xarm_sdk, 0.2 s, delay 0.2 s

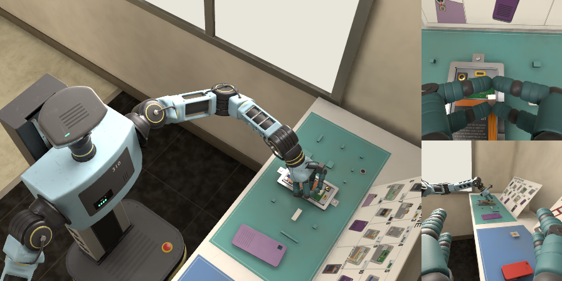R 392 -335 289, 27 96 -7, 96 -26 10, 112, tips 19 -66 131, 19 66 131, -19 66 131, -19 -66 131. L 608 384 45, 64 0 -77, 1 -100 0, 0, tips 19 7 108, 19 -7 108, -19 -8 109, -19 9 110. Base. Camera 763 -325 1290, -36 45 -82, 80 59 -3
right.set_servo_cartesian([391.7, -335.4, 288.6, 125.2, -83.1, 129.1])
right.set_gripper_position(850)
right.move_thumb(18.6, -65.8, 131.2)
right.move_index(18.6, 65.7, 131.2)
right.move_middle(-18.6, 65.7, 131.2)
right.move_ring(-18.6, -65.7, 131.2)
left.set_servo_cartesian([607.7, 384.3, 45.0, 179.7, -39.5, 0.8])
left.set_gripper_position(0)
left.move_thumb(18.6, 7.0, 108.3)
left.move_index(18.6, -6.8, 108.1)
left.move_middle(-18.6, -7.8, 109.1)
left.move_ring(-18.6, 8.7, 109.5)
base.move(0.0, 0.0, 0.0)

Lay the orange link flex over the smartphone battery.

right.set_servo_cartesian([391.5, -335.5, 288.7, 125.0, -83.0, 129.4])
left.set_servo_cartesian([609.0, 389.5, 40.1, 180.0, -39.7, 0.8])
left.move_thumb(18.6, 6.6, 107.6)
left.move_index(18.6, -6.0, 107.6)
left.move_middle(-18.6, -4.6, 106.7)
left.move_ring(-18.6, 5.3, 106.8)
